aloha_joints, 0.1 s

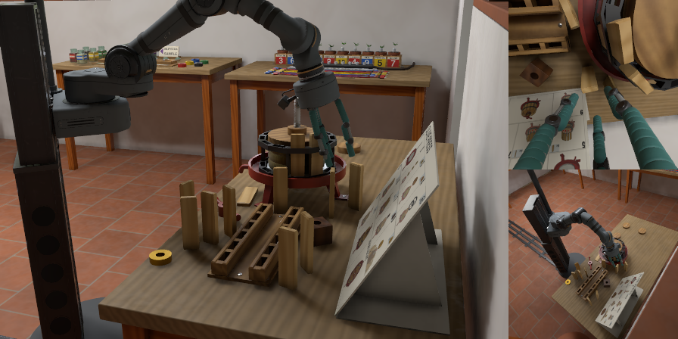R joints 48 -10 48 74 -6 48 -55, 606 -431 163, 28 -13 -95, 0 99 -13, 57. Torso joints 733. Base. Camera 12 -1556 556, 30 90 -32, 95 -33 -2
[0.835, -0.178, 0.834, 1.295, -0.112, 0.830, -0.967, 0.45, 0.733, 0.000, 0.000, 0.000]

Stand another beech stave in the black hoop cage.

[0.829, -0.175, 0.850, 1.306, -0.119, 0.786, -0.938, 0.45, 0.733, 0.000, 0.000, 0.000]
